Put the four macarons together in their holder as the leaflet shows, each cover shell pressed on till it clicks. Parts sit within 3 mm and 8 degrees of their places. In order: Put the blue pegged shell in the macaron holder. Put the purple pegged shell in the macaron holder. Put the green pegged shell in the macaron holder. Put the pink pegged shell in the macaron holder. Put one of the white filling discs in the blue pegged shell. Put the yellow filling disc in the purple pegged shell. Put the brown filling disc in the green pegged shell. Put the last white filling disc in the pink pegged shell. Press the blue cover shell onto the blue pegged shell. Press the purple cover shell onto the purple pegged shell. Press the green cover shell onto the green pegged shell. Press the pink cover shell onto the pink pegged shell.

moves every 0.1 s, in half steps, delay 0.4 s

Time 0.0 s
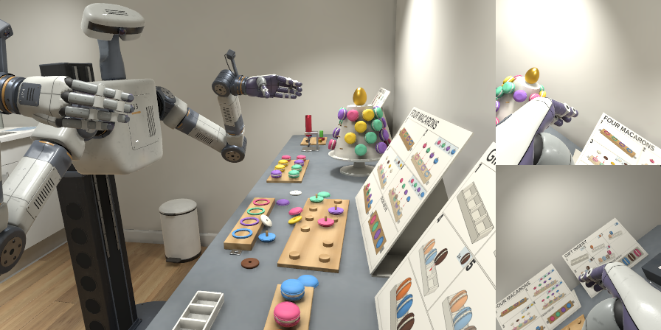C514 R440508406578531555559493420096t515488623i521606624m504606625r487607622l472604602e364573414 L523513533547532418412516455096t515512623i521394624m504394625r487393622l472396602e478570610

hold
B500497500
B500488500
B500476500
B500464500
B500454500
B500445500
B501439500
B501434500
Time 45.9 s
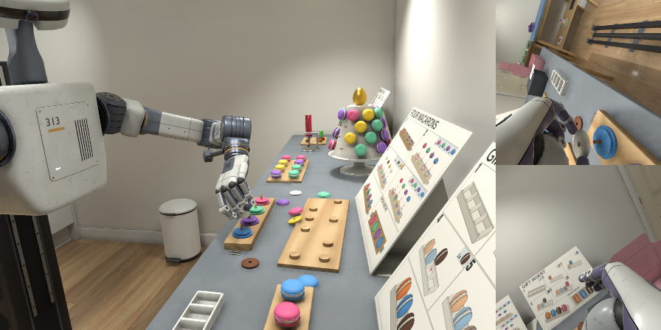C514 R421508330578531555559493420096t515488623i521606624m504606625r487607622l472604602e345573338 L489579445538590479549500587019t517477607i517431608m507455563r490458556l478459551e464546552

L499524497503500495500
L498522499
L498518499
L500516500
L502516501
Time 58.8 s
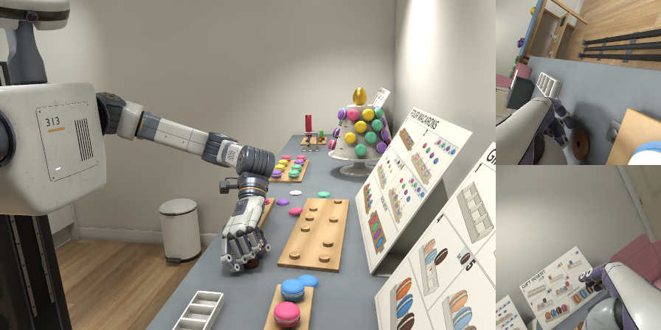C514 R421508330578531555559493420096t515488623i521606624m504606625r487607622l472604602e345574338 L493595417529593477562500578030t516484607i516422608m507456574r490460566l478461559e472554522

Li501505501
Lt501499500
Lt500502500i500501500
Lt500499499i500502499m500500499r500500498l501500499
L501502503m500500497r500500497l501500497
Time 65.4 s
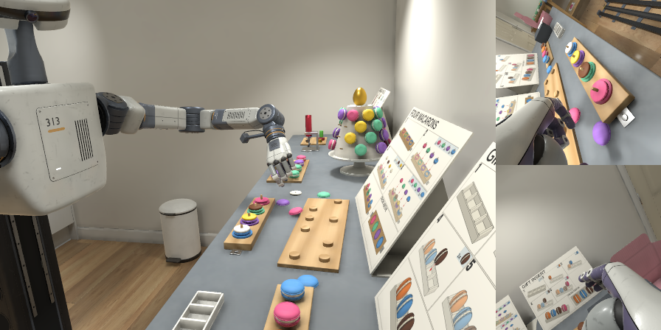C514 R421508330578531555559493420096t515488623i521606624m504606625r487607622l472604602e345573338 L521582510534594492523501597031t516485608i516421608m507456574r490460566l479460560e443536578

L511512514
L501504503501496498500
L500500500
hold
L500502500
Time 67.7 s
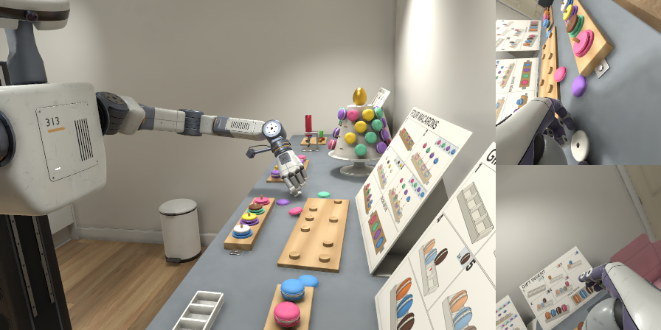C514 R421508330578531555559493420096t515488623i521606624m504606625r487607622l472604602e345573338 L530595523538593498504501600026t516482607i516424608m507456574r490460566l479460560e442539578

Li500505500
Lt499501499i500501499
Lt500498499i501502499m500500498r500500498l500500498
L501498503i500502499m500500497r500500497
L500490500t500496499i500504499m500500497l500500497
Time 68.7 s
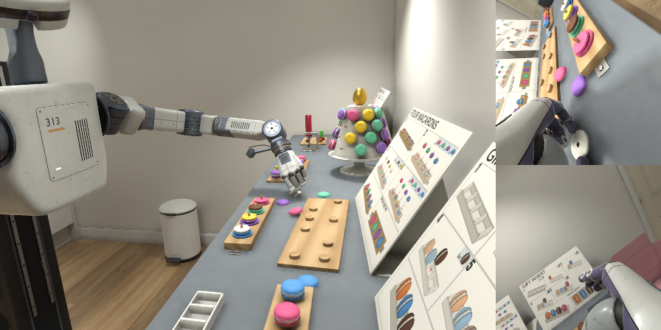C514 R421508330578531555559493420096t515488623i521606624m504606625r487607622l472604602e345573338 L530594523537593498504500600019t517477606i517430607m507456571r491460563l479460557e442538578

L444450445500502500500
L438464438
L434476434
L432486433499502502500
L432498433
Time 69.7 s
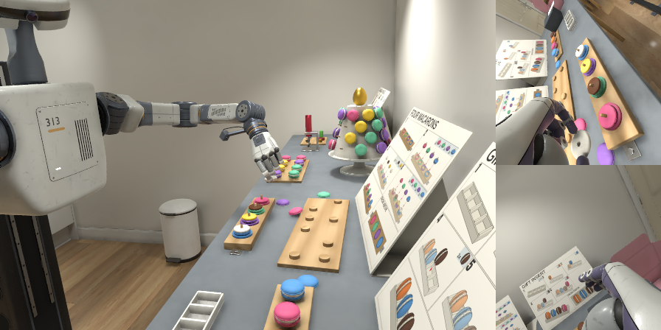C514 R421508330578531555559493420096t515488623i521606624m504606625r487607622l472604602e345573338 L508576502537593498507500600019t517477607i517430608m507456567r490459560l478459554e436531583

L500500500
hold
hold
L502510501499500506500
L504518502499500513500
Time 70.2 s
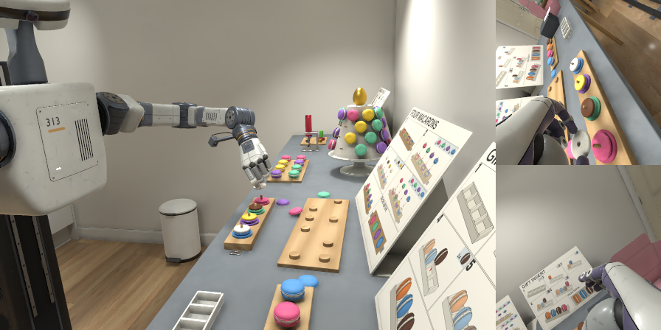C514 R421508330578531555559493420096t515488623i521606624m504606625r487607622l472604602e345573338 L502578496537593497508500600019t517477607i517430608m507456567r490459560l478459554e436532583

L504526502496500518500e512506493
L504524502494500517500
L504520502
L500516500500500504500
L500516500
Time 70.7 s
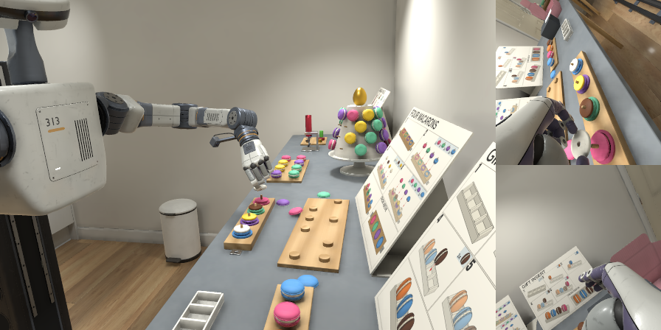C514 R421508330578531555559493420096t515488623i521606624m504606625r487607622l472604602e345573338 L502580496534594496508502600019t517477607i517430608m507456567r490459560l478459554e437533583

L500516500
L500516500
L500512500
L500508500
hold
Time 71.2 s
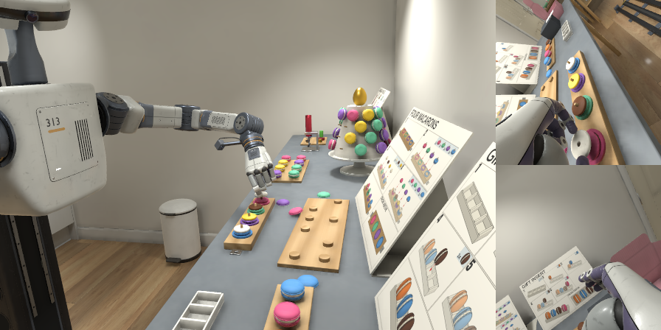C514 R421508330578531555559493420096t515488623i521606624m504606625r487607622l472604602e345573338 L502584496526596494508504600019t517477607i517430608m507456567r490459560l478459554e439534581

hold
hold
L500498500t500499500i500502499
Lt501500500i500501500
Lt500502500i500498500
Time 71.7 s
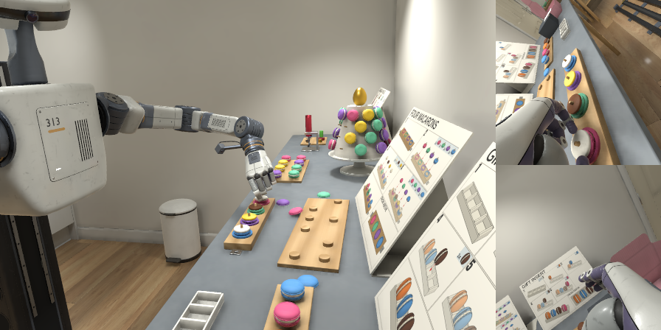C514 R421508330578531555559493420096t515488623i521606624m504606625r487607622l472604602e345573338 L502587496526596494508504600019t517477607i517430608m507456567r490459560l478459554e439535581

Lt499504500i500496500
Lt499502500m500500502r500500501l500500501
Lm500500504r500501503l500500502
Lm500500505r500501505
L500492500t499505501i499495500m500500504l500500502
L500482500m500500503
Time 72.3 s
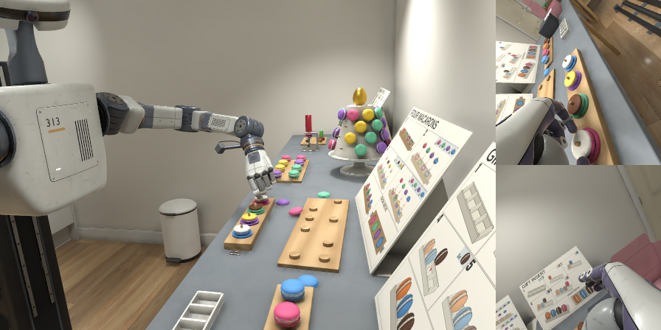C514 R421508330578531555559493420096t515488623i521606624m504606625r487607622l472604602e345574338 L502587496526596494508504600022t517479607i517428608m507456567r490459560l478459554e439535581

L502472486500496500500r500500502l500500501
L507470461501490498500l500500501
L512472431502486496500
L517478406502484496500
L518486391502484496500l501501501
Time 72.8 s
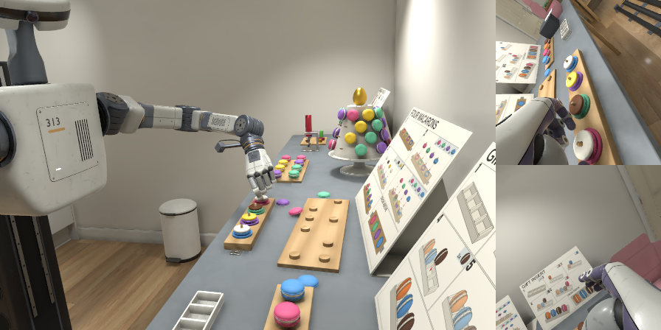C514 R421508330578531555559493420096t515488623i521606624m504606625r487607622l472604602e345574338 L502586496526596494508504600029t516484608i516423608m507457573r490460565l478459557e439535581

L518492385502484496500
L519496383503484495500
L521498384503482495500l500501501e571518409
L522500387502482496500
L521502384502484496500
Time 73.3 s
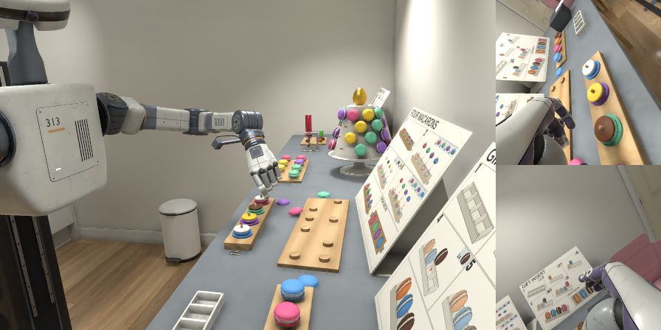C514 R421508330578531555559493420096t515488623i521606624m504606625r487607622l472604602e345573338 L505580482528596498498503600031t516485608i516422608m507457574r490460566l478459558e449539573

L521506384502484496500
L521506384501484494500
L520508386501484494500
L518510385503484495500
L520510386502484496500
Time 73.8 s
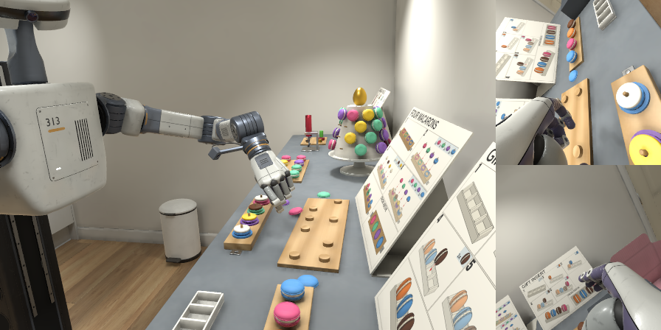C514 R421508330578531555559493420096t515488623i521606624m504606625r487607622l472604602e345573338 L510579451531595504483501599031t516485608i516422608m507457574r490460566l478461560e466544550

L520512386502484496500
L520514390502484496500
L519518398503484495500
L516520415503484495500e494494400
L511520434503484495500e491494421
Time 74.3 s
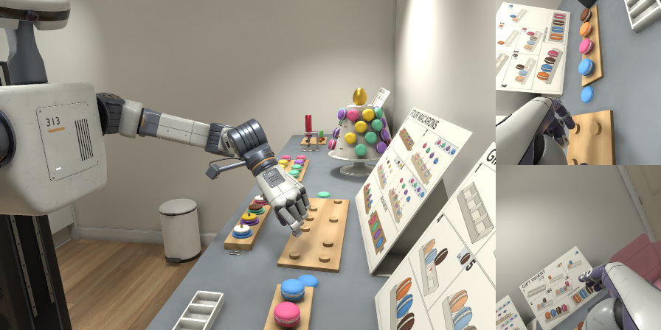C514 R421508330578531555559493420096t515488623i521606624m504606625r487607622l472604602e345573338 L515581423533594510470500595031t516485608i516422608m507457574r490460566l478461560e475547521

L508516460500486496500
hold
hold
hold
hold
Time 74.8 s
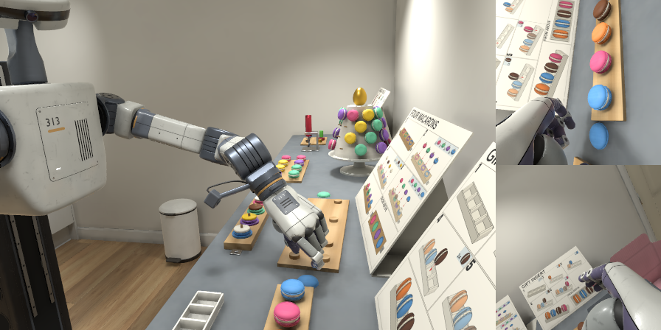C514 R421508330578531555559493420096t515488623i521606624m504606625r487607622l472604602e345573338 L519585401534593517457499590031t516485608i516422608m507457574r490460566l478461560e474546495

L502514501500490500500
L502526501500482500500
L500536500502484501500
L500532500501490498500
L500528500
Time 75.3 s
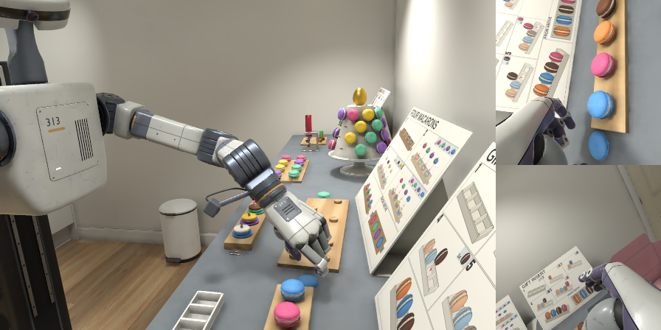C514 R421508330578531555559493420096t515488623i521606624m504606625r487607622l472604602e345573338 L520586399534592518454500589031t516485608i516422608m507457574r490460566l478461560e473547492

L500520500500498500500
L502510501
hold
L500500500
hold
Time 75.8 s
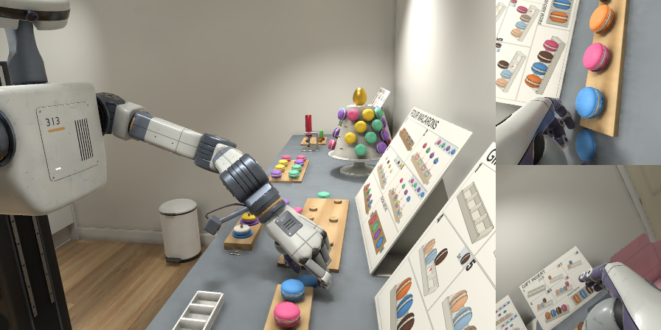C514 R421508330578531555559493420096t515488623i521606624m504606625r487607622l472604602e345573338 L520593399533592522445500584031t516485608i516422608m507457574r490460566l478461560e471550489

hold
Lt500496499i500505500
Lt501496499
Lt501496499i501505500
Lt501495500i501505500
Li501505500
Lt500497500i500505500
Lt500502499i500501499
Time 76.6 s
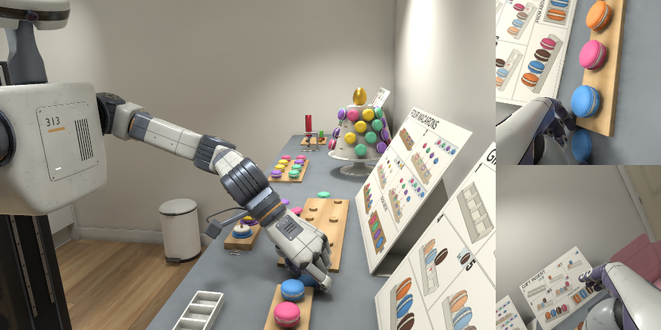C514 R421508330578531555559493420096t515488623i521606624m504606625r487607622l472604602e345573338 L520595399532592522445500583026t516482607i516426608m507457574r490460566l478461560e471551489

Lt500498498i501504498m500500499r500499498l501500499
Lt500495498i501506497m500500497r500500497l501500497
Lt500493499i501506498r500500497
L500496500t500493498i501509497m500500497r500500497l501499497
L500490500t501492498m500500497r500500497
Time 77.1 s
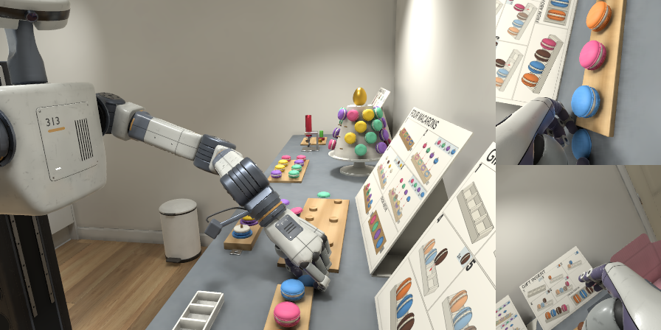C514 R421508330578531555559493420096t515488623i521606624m504606625r487607622l472604602e345573338 L520594399532592522445500583021t517479607i517431608m507457574r490460566l478461560e471551489

L499474502m500500497r500500497l501499498
L496456509500502500500m500500497r500500497l500500498
L485440524
L471432544500502500500t500492497m500500497r500499497l500500498e519476549
L457436564e519480568
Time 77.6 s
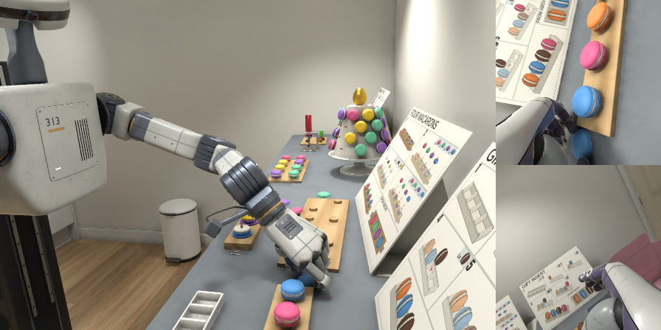C514 R421508330578531555559493420096t515488623i521606624m504606625r487607622l472604602e345573338 L520594399532592522445500583020t516479607i517430608m507456569r490460562l479460556e471551489

L449446580500502500500t500491497i502510497m500500497l500499498e514490584
L442462592m500499498r500499499e508498592
L437474597501502503500l500499499e502500596
L437484597501502503500r499499499l500499499
L435490598
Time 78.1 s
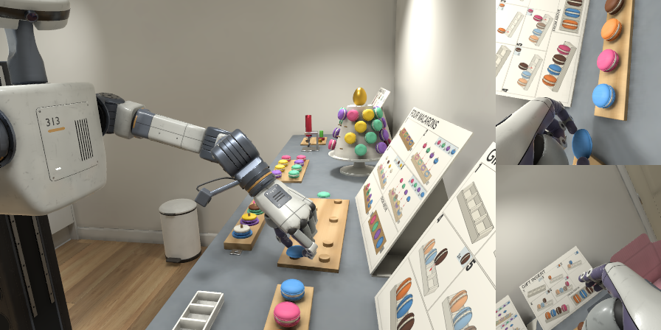C514 R421508330578531555559493420096t515488623i521606624m504606625r487607622l472604602e345573338 L515580406533592521446500584020t517479607i517431608m507456565r490459558l479460553e475546498

L438498595502502501500
L442506588r500499499
L453512573501502503500
L463518556501502503500
L478518534
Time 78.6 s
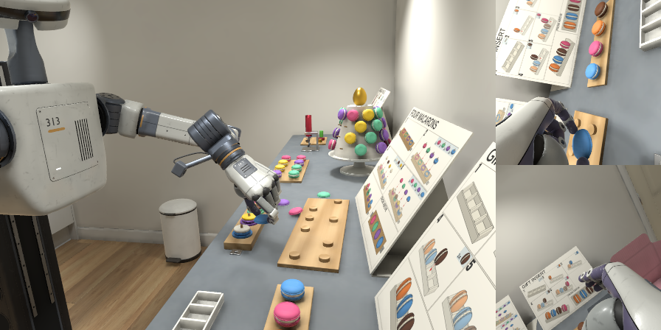C514 R421508330578531555560493420096t515488623i521606624m504606625r487607622l472604602e345573338 L502574426533592520447501585020t517479607i517431608m507455563r490458556l478458551e475547521

L488512516
hold
L500500500
hold
hold
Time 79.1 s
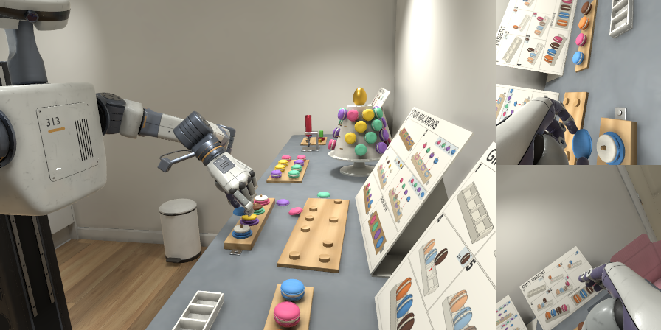C514 R421508330578531555559493420096t515488623i521606624m504606625r487607622l472604602e345574338 L490576445533592519449500586020t517479607i517431608m507455563r490457556l478458551e470549537

hold
L500512500
L500524500499500497500
L499532502
L499530502499500497500
L499526502
L500520500
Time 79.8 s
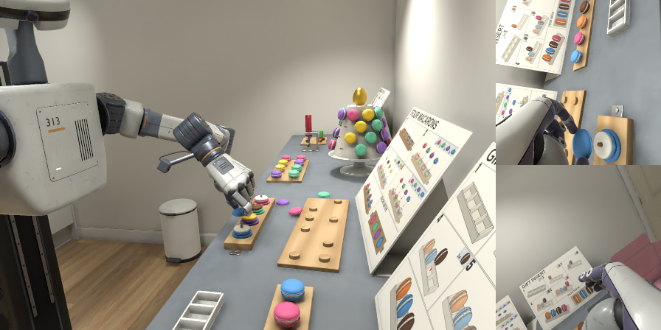C514 R421508330578531555559493420096t515488623i521606624m504606625r487607622l472604602e345573338 L489577446533592520449500586020t516479607i517431608m507455563r490457556l478458551e470549538

L501514498
L500512500
L500508500
hold
hold
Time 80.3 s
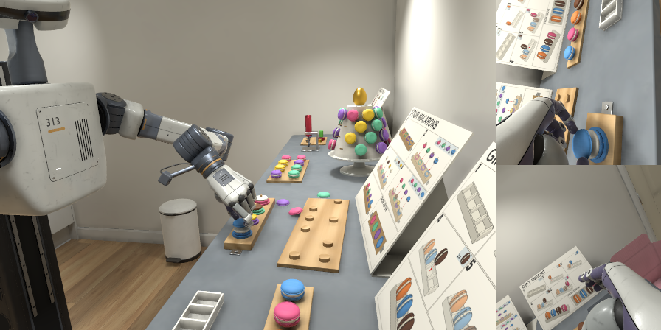C514 R421508330578531555559493420096t515488623i521606624m504606625r487607622l472604602e345573338 L489584446534592520449501586020t516479607i517431608m507455563r490457556l478458551e468553539

hold
L500506500t502486494i502514493r500500501l500500501
L500510500t502481492i503519490
L500516500t503480492i504520490
L500520500500500500500l501500500
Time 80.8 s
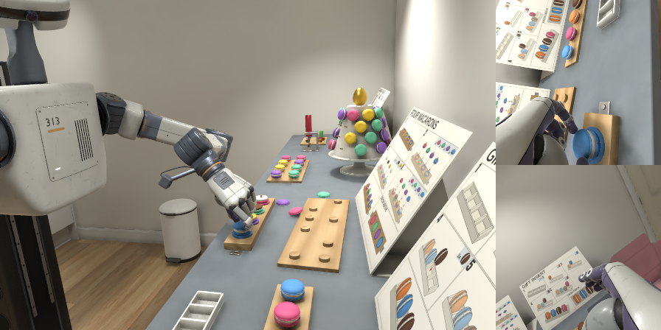C514 R421508330578531555559493420096t515488623i521606624m504606625r487607622l472604602e345573338 L489585446535592519449501586020t516478607i517431608m507455563r490457556l478458551e467553539

L500522500r500499499e497502505
L499526502
hold
hold
L499512502t504482494i501519491
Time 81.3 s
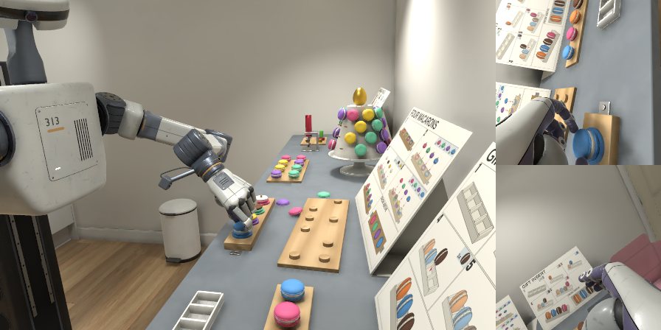C514 R420508330578531555559493420096t515488623i521606624m504606625r487607622l472604602e345573338 L489585446535592519449502586020t515478607i519430609m507455563r490458557l478458551e467554539

L499500502t504485495i501517492
L502492501t504487496i501515494
L502488501t503488496i502514495
L500488500t501490496i502511495m500499499
Lt500493497i502508497
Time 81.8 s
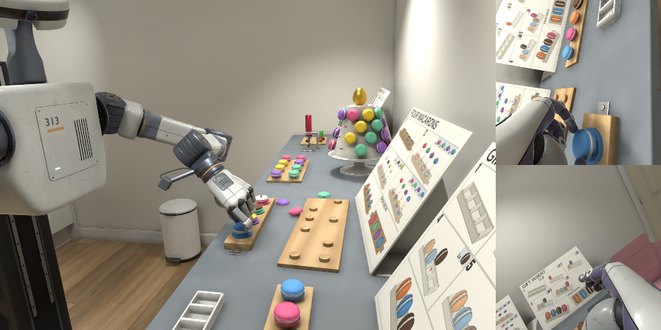C514 R420508330578531555559493420096t515488623i521606624m504606625r487607622l472604602e345574339 L489586446535592518449502586020t514478607i518430608m507455563r490457556l478458551e467553540

L500498500
hold
Lt499494497
L500502500
L499506502501500498500t499497498i500505498m500500501
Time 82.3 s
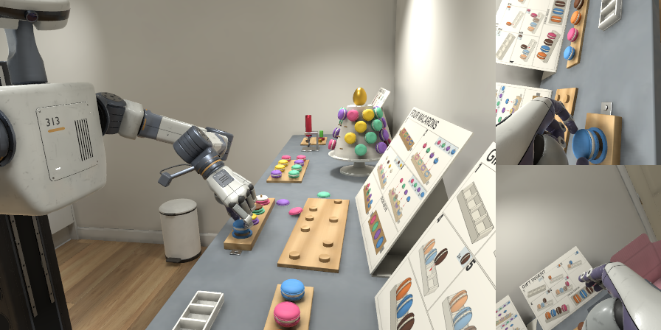C514 R421508330578531555559493420096t515488623i521606624m504606625r487607622l472604602e345573338 L489584446535592519449501586021t516478607i518431608m507454562r490457556l478458551e468552539

L497510501m500501501
L497510501r500500501
L500506500498500499500m500501501
hold
hold
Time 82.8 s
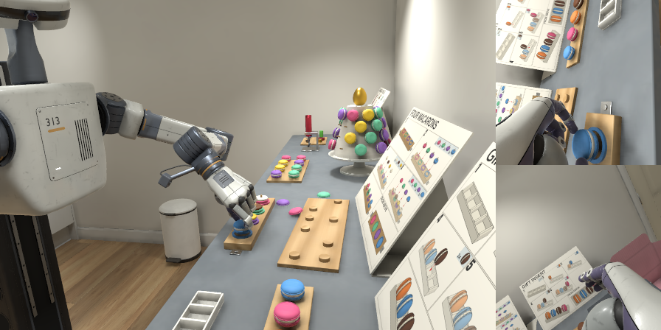C514 R421508330578531555559493420096t515488623i521606624m504606625r487607622l472604602e345573338 L489584446535592519449501586021t515478607i517430608m507455563r490457556l478458551e468552539

L500498500i501505498
Lt500499499i500502499
Lt500501500i500499500
Lt500503500i500497500
Li500496500
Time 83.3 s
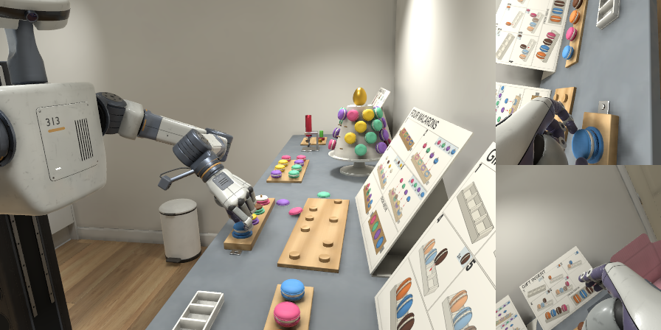C514 R421508330578531555559493420096t515488623i521606624m504606625r487607622l472604602e345573338 L489585446536591519449502586020t515478607i517430608m507456564r490457557l478458551e467553540

Lt501501500m500501505r500502504l500500503
Lm500500506r500501504l501502505
L500494500t500504501i499495500m500500506r500502506l500501503
L500482500m499500505r500500503l501502503
L507472512500506500500m499500504r500500502l500502503
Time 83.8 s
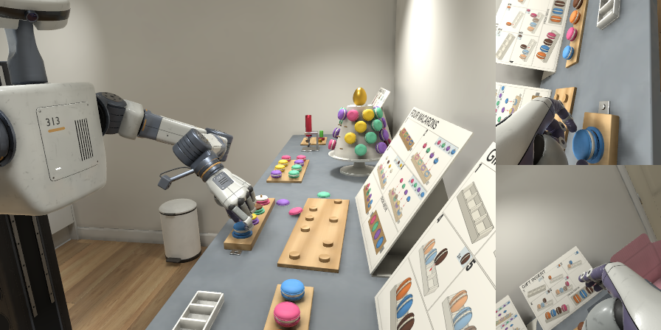C514 R421508330578531555559493420096t515488623i521606624m504606625r487607622l472604602e345573338 L489585446536591519449502586024t515481607i517427608m507456564r490457557l478458551e467553540

L515466534502514501500t500501500m500500503r500500502
L530470563501520503500r500501503l500500502
L540478585499524502500r500500502
L548490600499524502500r500501501
L551500608501524503500
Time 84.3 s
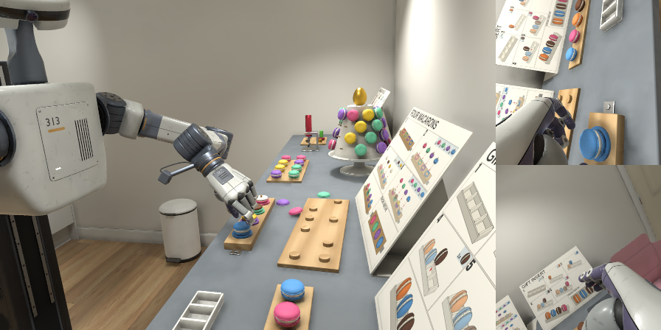C514 R421508330578531555559493420096t515488623i521606624m504606625r487607622l472604602e345573338 L490582447536591518451502587031t515485608i516422608m506456573r490459564l479461558e468552540

L552506606500524504500
L552510606498524504500
L552512606499524502500
L551516608499524502500
L548520600501524503500
